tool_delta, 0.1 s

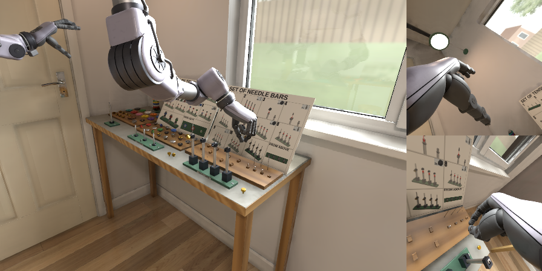R 143 293 741, 4 100 -1, 98 -4 -22, 0, tips 16 40 122, 21 53 123, 5 44 72, -11 40 64, -27 37 58. L -531 -15 1014, 48 37 79, -32 92 -24, 96, tips 15 12 123, 26 -105 124, 5 -106 125, -16 -106 122, -40 -102 103. Base. Camera 434, 0 35 94, 100 -1 0

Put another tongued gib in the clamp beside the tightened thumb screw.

R521513534499504468500t500502500i500498500m500500499r500500499l500500499 L500500500500500500500t500500500i500500500m500500500 B500500500
